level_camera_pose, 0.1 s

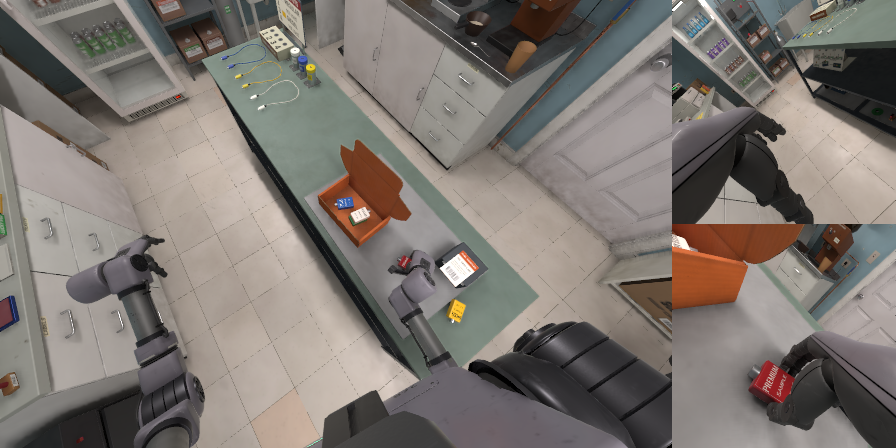R 278 840 161, 0 100 -1, 55 1 83, 40, tips 15 19 124, 23 73 125, 5 74 125, -11 40 63, -27 38 57. L -566 712 161, 0 100 0, 41 0 -91, 96, tips 15 12 123, 26 -105 124, 5 -106 125, -16 -106 122, -40 -102 103. Base. Camera 869, 0 93 36, 100 0 0
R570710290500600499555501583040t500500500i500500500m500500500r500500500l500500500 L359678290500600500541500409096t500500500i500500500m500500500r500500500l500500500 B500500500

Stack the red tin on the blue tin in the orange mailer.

R570710290500600499555501583025t502520495i499490498m500489497r500500498l500500499
